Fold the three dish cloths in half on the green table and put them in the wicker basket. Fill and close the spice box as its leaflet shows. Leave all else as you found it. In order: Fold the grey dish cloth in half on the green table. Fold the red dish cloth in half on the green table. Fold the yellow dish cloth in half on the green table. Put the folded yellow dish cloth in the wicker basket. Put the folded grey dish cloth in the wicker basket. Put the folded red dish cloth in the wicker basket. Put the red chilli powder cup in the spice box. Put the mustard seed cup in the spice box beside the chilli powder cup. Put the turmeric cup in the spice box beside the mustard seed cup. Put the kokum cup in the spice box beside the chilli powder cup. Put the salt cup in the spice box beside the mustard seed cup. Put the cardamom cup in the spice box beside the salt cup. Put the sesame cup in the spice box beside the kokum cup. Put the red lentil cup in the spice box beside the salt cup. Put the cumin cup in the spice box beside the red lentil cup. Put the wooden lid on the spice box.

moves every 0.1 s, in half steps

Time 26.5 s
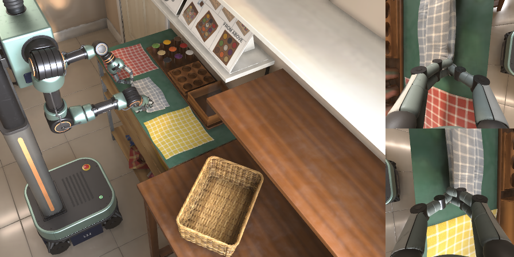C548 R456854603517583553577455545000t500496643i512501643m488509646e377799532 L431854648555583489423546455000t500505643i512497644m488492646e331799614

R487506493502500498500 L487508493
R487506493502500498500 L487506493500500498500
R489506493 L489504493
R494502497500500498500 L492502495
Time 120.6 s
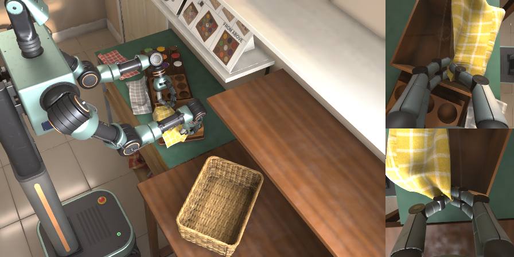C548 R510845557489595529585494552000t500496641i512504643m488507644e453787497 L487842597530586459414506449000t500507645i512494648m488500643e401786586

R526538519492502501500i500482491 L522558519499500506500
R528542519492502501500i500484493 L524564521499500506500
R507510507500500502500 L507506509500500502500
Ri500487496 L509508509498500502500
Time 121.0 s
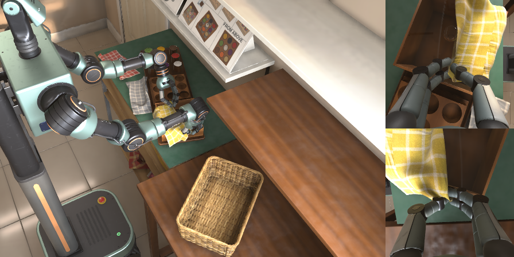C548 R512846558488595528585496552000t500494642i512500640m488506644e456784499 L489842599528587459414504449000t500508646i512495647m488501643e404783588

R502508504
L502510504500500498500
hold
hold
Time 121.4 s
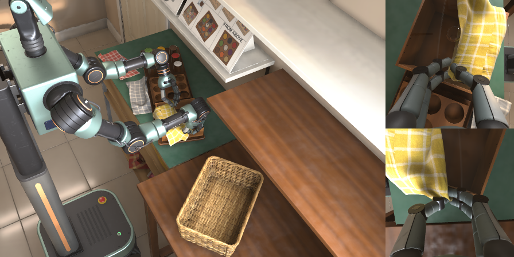C548 R513845559488595528585495552000t500494642i512500640m488506644e455786498 L490842600528586458414503450000t500508646i512495647m488501643e405784588

hold
hold
hold
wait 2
R496504502 L498506502
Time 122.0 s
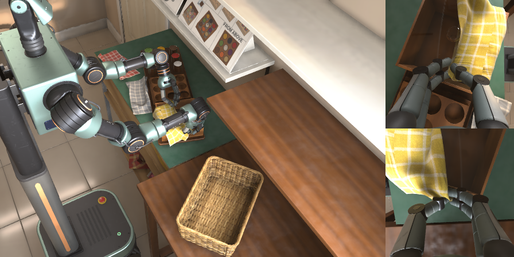C548 R513845559488595528585496552000t500494642i512500640m488506644e455785498 L490842600528586458414503450000t500508646i512495647m488501643e404784588

R494498501500500500500 L496502502
R494490501 L496498500502498498500
R494484499 L494494499502498496500
R492478497502500498500i500486494 L492488497
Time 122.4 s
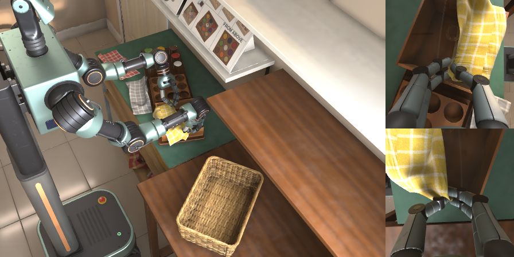C548 R513844559488595528585496552000t500494642i512500641m488506644e454786498 L490842600528587458414504449000t500508646i512495647m488501643e403785587

R492478495 L492484497500500496500
R492478495m500482490 L492484495500500496500
R492480497502502498500 L490486495500500496500
R492482495 L490488495500500496500
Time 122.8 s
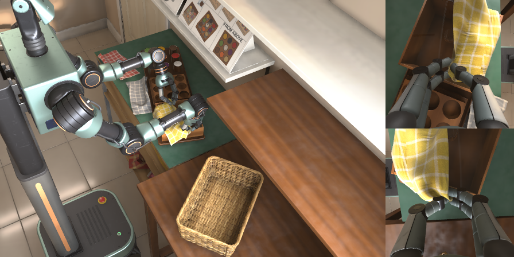C548 R511839559489595530586494551000t500494642i512500641m488506644e451788497 L488839599530586459414506449000t500508646i512495647m488501643e400787585

R490484495 L489490495
R490486495502500500500 L487492493502498496500
R489490495 L487492493
R487494493504500498500 L483494492500500498500
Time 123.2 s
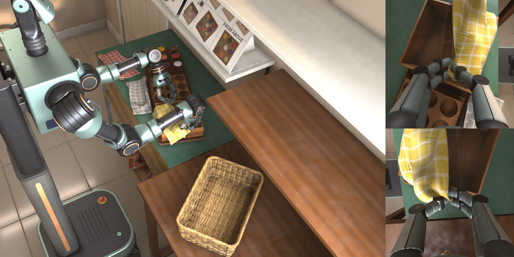C548 R510837558489595530586493551000t500494642i512500641m488506644e449789497 L486837598533585460415509449000t500508646i512495647m488501643e397790583

R485496492 L483494492
R483496490 L481498490500500498500
R479496488502500500500 L481498488
R477496485504500500500 L477498485498500498500
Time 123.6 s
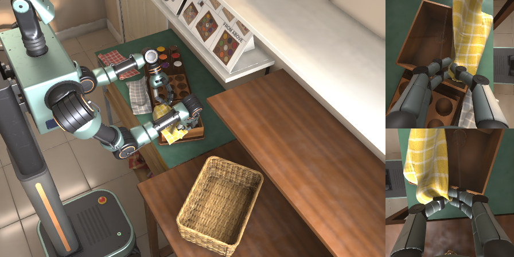C548 R506836556490594532586492550000t500494642i512500641m488506644e445791495 L483837596534585460415510449000t500508646i512495647m488501643e393792581

R475496485 L475496485
R475496485502498500500 L473498485500500498500
R475498485504498500500 L473498485
R474498483 L475498485500500498500
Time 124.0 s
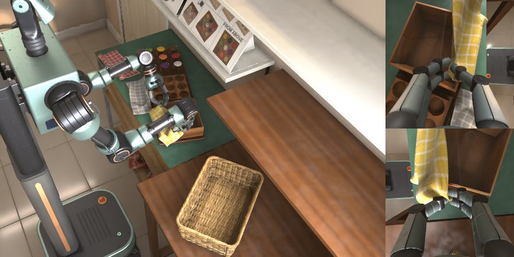C548 R501836553490593534586491551000t500494642i512500641m488506644e440794492 L477836593535584459415511449000t500508646i512495647m488501643e388795577

R474498481502500500500 L475498485
R474498483502500500500 L475498485498500498500
R475498485504500500500 L475498485
R477498487 L475500487
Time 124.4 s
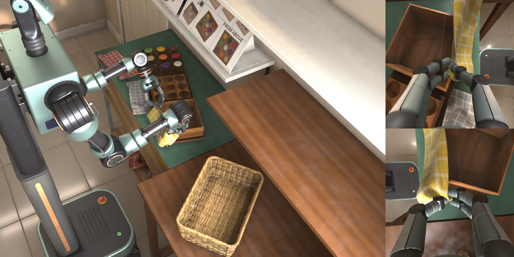C548 R496836550490593536586490551000t500494642i512500641m488506644e434796488 L472836590536583458415511449000t500508646i512495647m488501643e383797574

R479500486 L477500487
R479500486 L479500488
R479500488500500502500 L479500488498502500500
R479502488 L479502488
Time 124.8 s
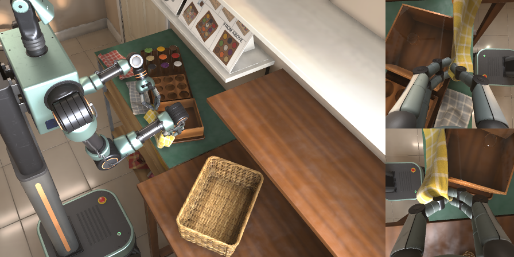C548 R492836548489592537586490550000t500494642i512500641m488506644e430797487 L469836588536583458415511449000t500508646i512495647m488501643e379798572

R481504488 L481504488
R481504488500500502500 L481504488500500502500
R481504488 L481504490
R483504490 L481506490498500500500
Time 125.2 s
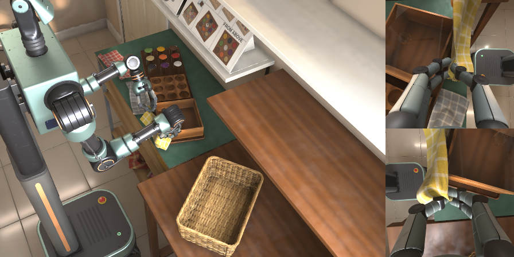C548 R487837545488592536586491550000t500494642i512500641m488506644e427798485 L464838585535583457414510449000t500508646i512495647m488501643e376799569

R483504490502500502500 L483504490498500500500
R485504490 L485504492
R485504490 L485504490
R485504490 L485504490500500502500
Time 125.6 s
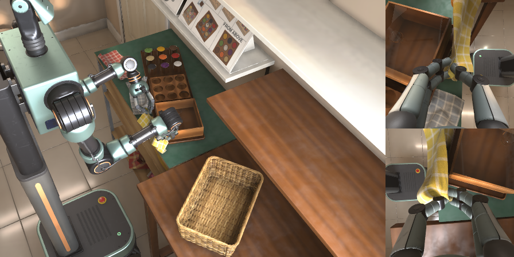C548 R484838543487592537586492550000t500494642i512500641m488506644e424799483 L461839583535583456414510449000t500508646i512495647m488501643e373799567

R487502493500498502500 L487504493
R489502493 L489504495498500500500
R491504493 L490504495
R492502495 L492502497
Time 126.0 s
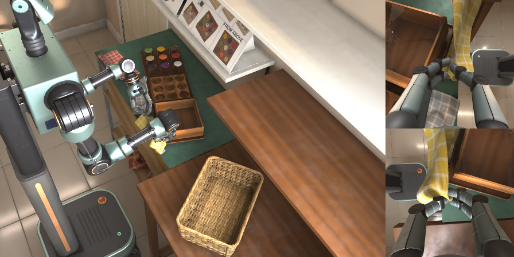C548 R482839542486592536586493551000t500494642i512500641m488506644e422799482 L459840582535582455414509449000t500508646i512495647m488501643e371800567

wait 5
R498498498
hold
hold
R498498498
hold
B498500500
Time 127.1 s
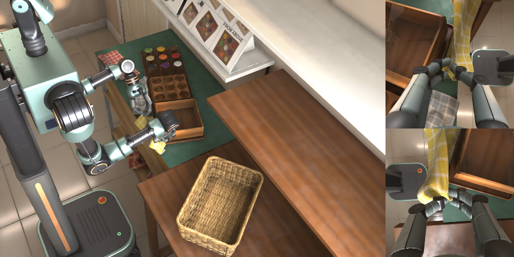C548 R482840541486592536586493551000t500494642i512500641m488506644e421799482 L458840582535582455414509449000t500508646i512495647m488501643e370800566

B490500499
B478500499
B470500499
B472500499
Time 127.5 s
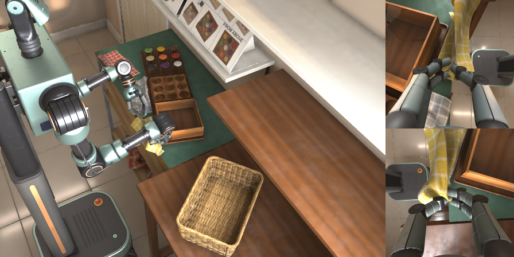C548 R475840537486592536586493551000t500494642i512500641m488506644e414799477 L452841578534582455414508449000t500508646i512495647m488501643e363800562

B484500499
hold
hold
hold
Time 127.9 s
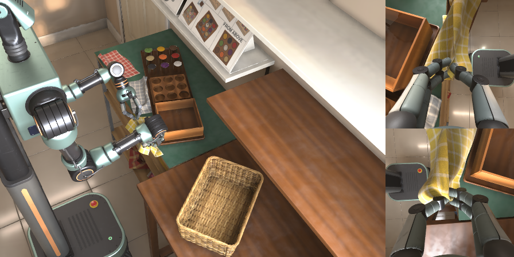C548 R471840535486592536586493551000t500494642i512500641m488506644e411799475 L448840575535582455414509449000t500508646i512495647m488501643e360800560

hold
hold
hold
hold
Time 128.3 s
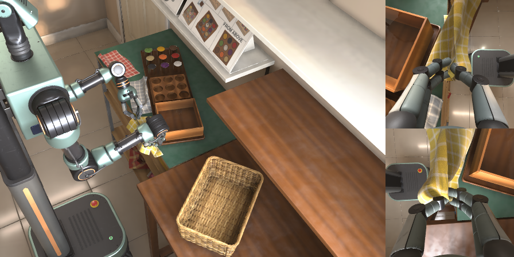C548 R471839535486592536586493551000t500494642i512500641m488506644e411799475 L448840575535582455414509449000t500508646i512495647m488501643e360800560

hold
hold
L498494500
B500505500
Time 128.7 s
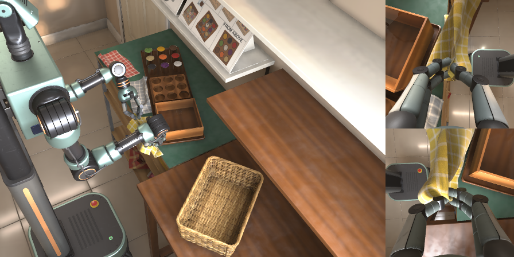C548 R472840535486592536586493551000t500494642i512500641m488506644e411799475 L449840575535582455414509449000t500508646i512495647m488501643e360800560

B500519500
B500534501
B500542501
B500538501
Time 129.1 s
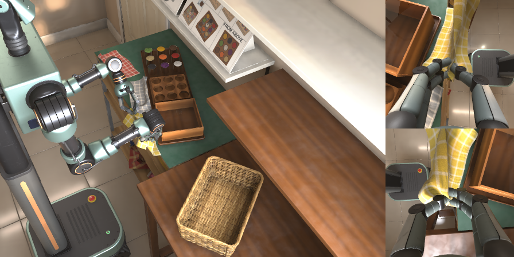C548 R466840545486592537586493551000t500494642i512500641m488506644e405799486 L442840585535583456414509449000t500508646i512495647m488501643e354800571

B500526501
hold
hold
hold
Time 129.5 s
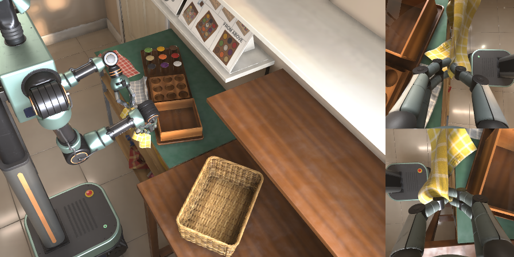C548 R461839553486592536586493551000t500494642i512500641m488506644e402799491 L438840593535582455414509449000t500507646i512495647m488500644e351800576

hold
hold
hold
hold
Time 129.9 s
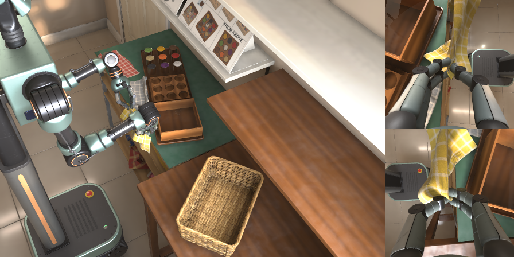C548 R462840551486592536586493551000t500494642i512500641m488506644e402799491 L439840592535582455414509449000t500507646i512495647m488500644e351800576

hold
hold
hold
L496494502
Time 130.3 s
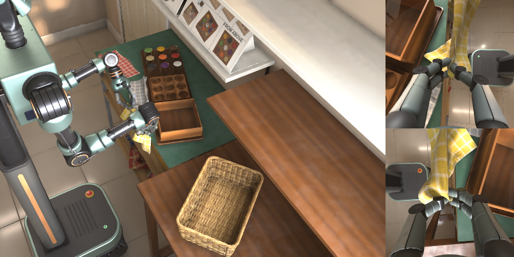C548 R462840551486592536586493551000t500494642i512500641m488506644e402799491 L439840591535582455414509449000t500507646i512495647m488500644e351800576

hold
hold
L498496498
L498496498
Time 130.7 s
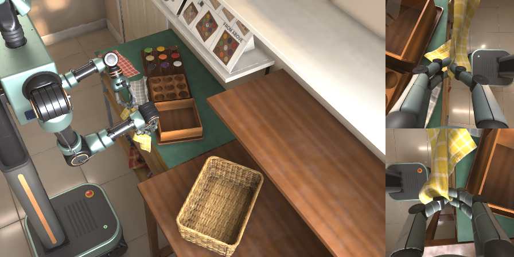C548 R462840551486592536586493551000t500494642i512500641m488506644e402799491 L439839592535582455414509449000t500507646i512495647m488500644e351800576

hold
hold
R498498500
hold
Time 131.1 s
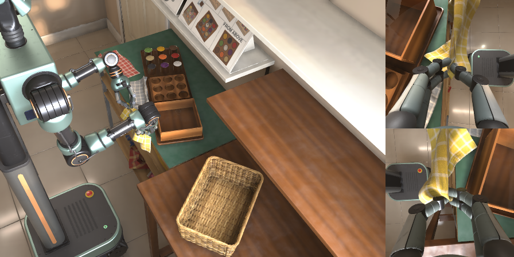C548 R462840551486592536586493551000t500494642i512500641m488506644e402799491 L439839592535582455414509449000t500507646i512495647m488500644e351800576

hold
hold
hold
hold
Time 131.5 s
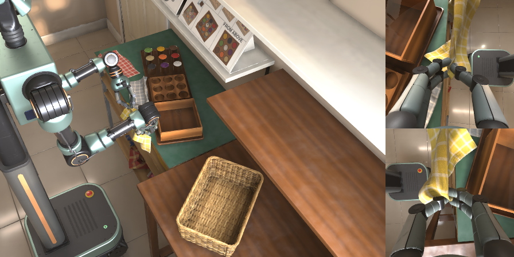C548 R462840551486592536586493551000t500494642i512500641m488506644e402799492 L439839592535582455414509449000t500507646i512495647m488500644e351800576

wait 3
Rt500521487i500488495m500485492
Rt500506495i500502501m500498497
Rt500486502i500520505m500515501
Rt500477503i500528505m500521502
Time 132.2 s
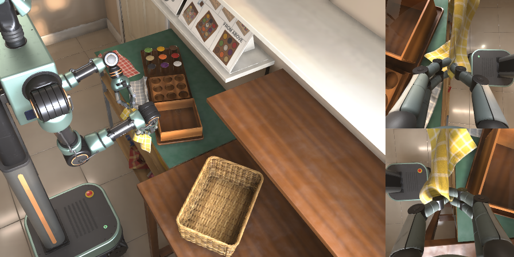C548 R462840551486592536586493551000t500492642i512506643m488509644e402799492 L439839592535582455414509449000t500507646i512495647m488500644e351800576

Rt500475504i500526504m500523503
Rt500486502i500514502m500513502
Rt500495500i500505500m500504500
hold
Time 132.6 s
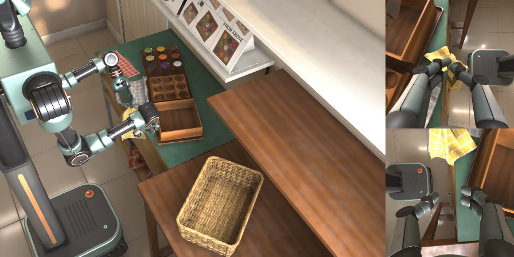C548 R462840551486592536586493551041t500470646i512529647m488529647e402799491 L439839592535582455414509449000t500507646i512495647m488500644e351800576

R500496496t500501500i500499500m500499500
R506492487
R511486477498500498500
R516482466496500498500
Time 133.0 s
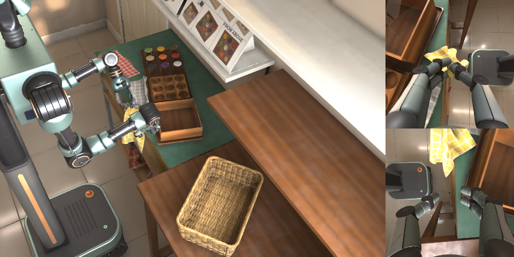C548 R463839549486592536586493551040t500471646i512528647m488528647e403799489 L439839592535582455414509449000t500507646i512495647m488500644e351800576

R518480462494502497500
R520478462490502495500
R515484471492496495500
R508490485499486494500
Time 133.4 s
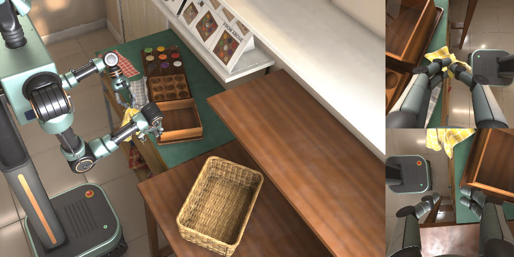C548 R468835541489594531585493552040t500471646i512528647m488528647e408800484 L439839592535582455414509449000t500507646i512495647m488500644e351800576

R500496498503478494500
R498498504505472494500
R497500508505470494500t500505500i500494500m500495500
R499498510507468495500
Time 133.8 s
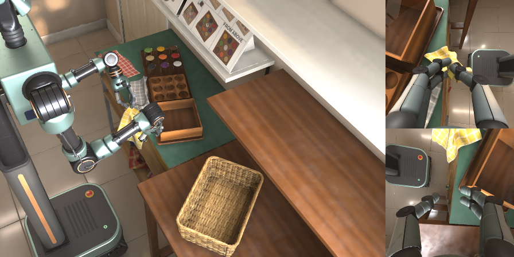C548 R468834542487594531573488567038t500472646i512527647m488527647e409800484 L439839592535582455414509449000t500507646i512495647m488500644e351800576

R499498512507466495500t500505500m500495500
R496498514507466495500t500505500i500494500m500495500
R496498516507466493500t500505500i500494500m500495500 L496500500
R496498516509466491500t500505500i500494500m500495500 L494502497
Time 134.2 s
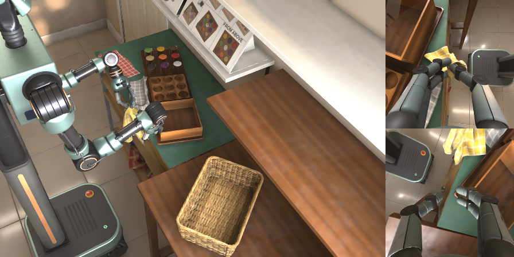C548 R468834545483593532554481582024t500479646i512520647m488521647e411799487 L439840592535582455414509449000t500507646i512495647m488500644e351800576

R494498515511468489500t500505500i500494500m500495500 L492506497
R494500515514472485500t500505500i500494500m500495500 L492508495
R492504515516474482500t500505500i500494500m500495500 L492512495
R490508519517474478500t500505500i500494500m500495500 L490512495
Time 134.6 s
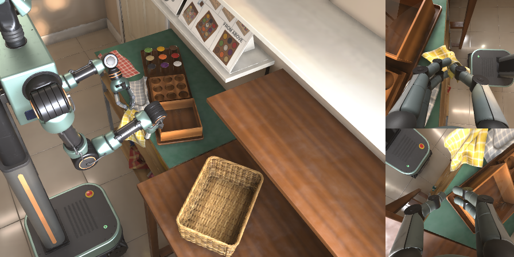C548 R467835548484592536534471589014t500484646i512514647m488516647e409799487 L438841591535582455414509449000t500507646i512495647m488500644e349800576

R490510521519476478500t500505500i500494500m500495500 L490512495502500502500
R489512523518476480500t500505500i500494500m500495500 L490514495
R490514521516478482500t500505500i500495500m500495500 L491516493
R490514521516480482500t500505500m500494500 L491516493500500502500
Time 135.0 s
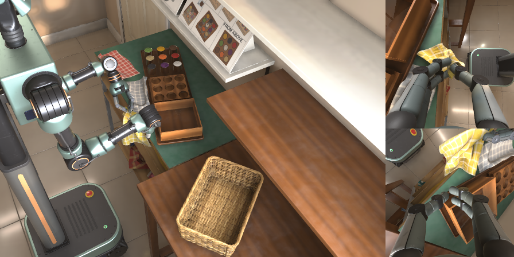C548 R466838554491588547509454588000t500491646i512506647m488509647e402800487 L436845590534583456414508449000t500507646i512495647m488500644e348800574

R487516523514480483500t500502500m500497500 L491514493
R487516523514480483500t500507497i500493497m500494498 L489512495
R488516521514482485500t500517490i500486492m500487493 L489512495
R490514519514482485500t500526483i500478487m500479488 L490512495
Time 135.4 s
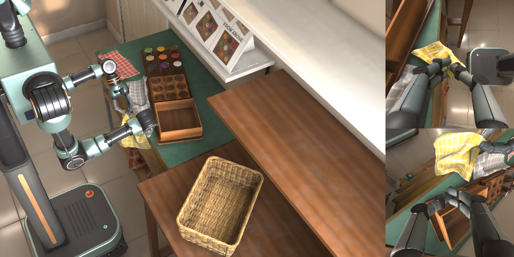C548 R464842559494583555490445583000t500496644i512502646m488504646e398800487 L435849589534583456414508449000t500507646i512495647m488500644e347800573

R490512519511484487500t500522487i500482490m500483491 L490512495502500502500
R490510517509488489500t500514492i500488494m500490495 L490510495
R491508513507490491500t500507496i500494497m500496498 L490506495m500521488
Rt500500499i500499499m500501500
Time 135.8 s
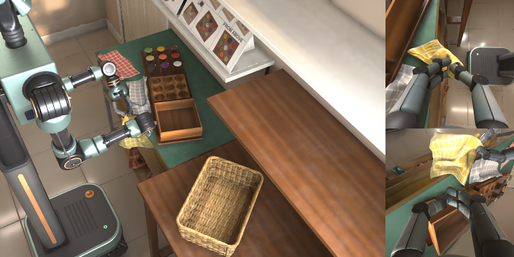C548 R462844563495580560477440577000t500498643i512502645m488503645e396800488 L434851588533584456414508450000t500507646i512495647m488499645e346800573

Rt500497501i500501501m500503501
hold
hold
hold
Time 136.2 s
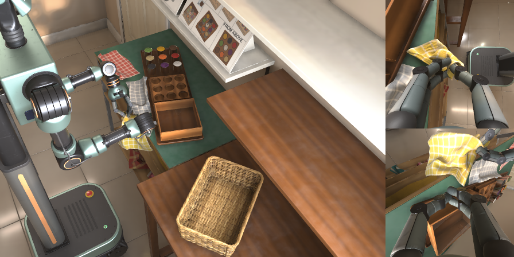C548 R462844563495580560476440577000t500495644i512503646m488505645e396800488 L434851588533584456414508450000t500507646i512495647m488499645e346800572

R498498500
hold
hold
Rm500499500
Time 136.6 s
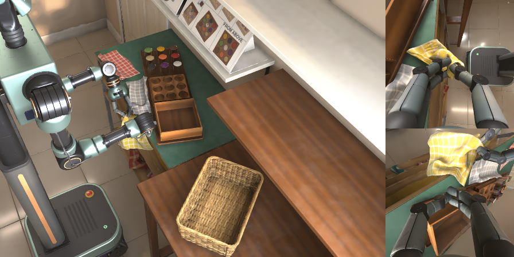C548 R462844563495580560476440577000t500495644i512503646m488505646e396800488 L434851588533584456414508450000t500507646i512495647m488499645e346800572

hold
hold
hold
hold
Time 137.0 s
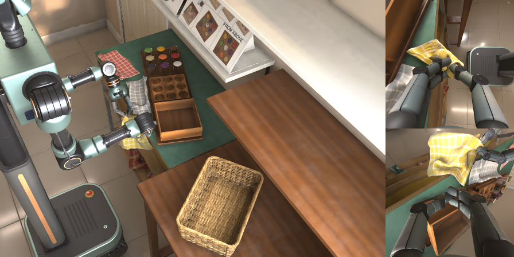C548 R462844563495580560476440577000t500495644i512503646m488505646e396800488 L434851588533584456414508450000t500507646i512495647m488499645e346800572

hold
hold
hold
hold
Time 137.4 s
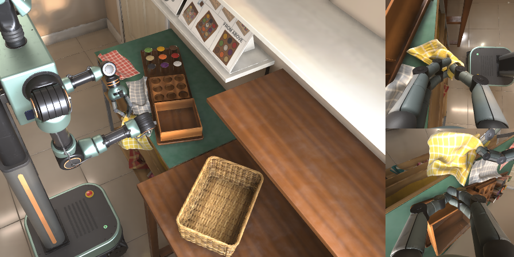C548 R462844563495580560476440577000t500495644i512503646m488504646e396800488 L434851588533584456414508450000t500507646i512495647m488499645e346800572

hold
hold
R498504502
R498510504502500502500
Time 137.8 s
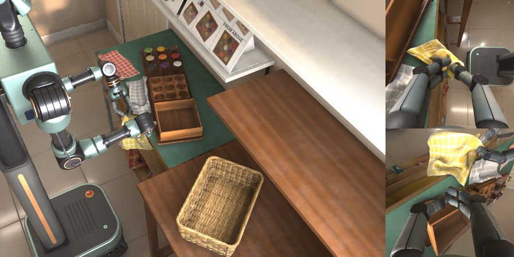C548 R462845563495580560476440577000t500495644i512503646m488504646e396800488 L434851588533584456414508450000t500507646i512495647m488499645e346800572

R495516506
R495520506500502502500
R497520508500502502500
R499522506502502502500
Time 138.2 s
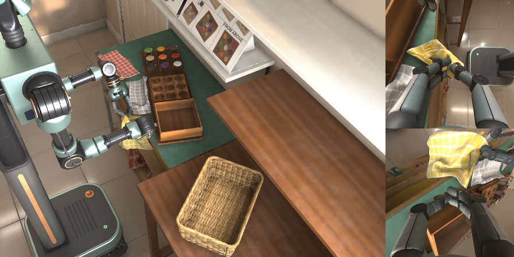C548 R462849565494579561478439577000t500495644i512503646m488504646e397799489 L434851588533584456414508450000t500507646i512495647m488499645e346800572

R500522504502502502500
R502522504
R504520502
R502520502500500500500
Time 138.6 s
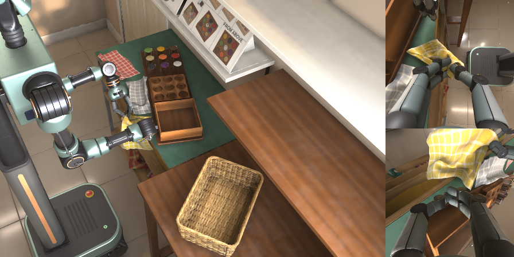C548 R463855566493579561480439576000t500495644i512503646m488504646e398800489 L434851588533584456414508450000t500507646i512495647m488499645e346800572

R502518502
R502512502
R504506500
R506500501500500500500
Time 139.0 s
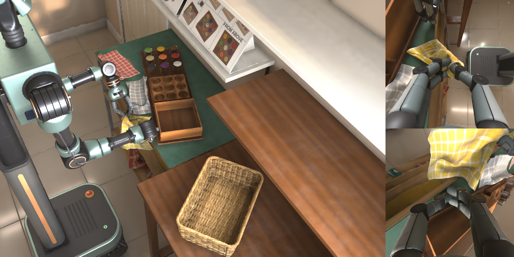C548 R464858566493579561480439576000t500495644i512503646m488504646e400800489 L434851588533584456414508450000t500507646i512495647m488499645e346800572

R506498501
R506496501
R508498501
R508498501
